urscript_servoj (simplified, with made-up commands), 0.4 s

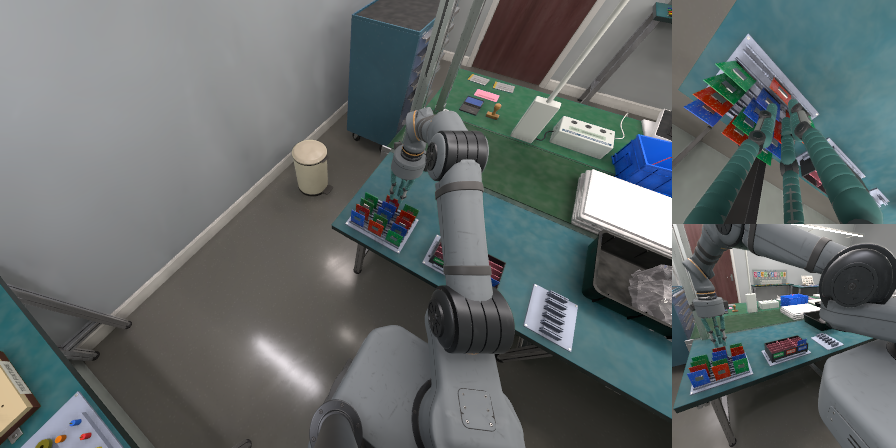R joints -28 -6 60 61 -19 70 104, 600 340 869, -1 0 -100, 100 0 -1, 22. Torso joints 765. Base. Camera -2 208 1584, 45 30 -84, 56 -83 0
servoj([-0.4874, -0.0974, 1.0477, 1.0678, -0.3330, 1.2171, 1.8216])
rq_move(211)
set_torso([0.765])
set_base([0.000, 0.000, 0.0000])

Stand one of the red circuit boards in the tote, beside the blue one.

servoj([-0.5044, -0.0909, 1.0967, 0.9734, -0.3506, 1.2619, 1.8261])
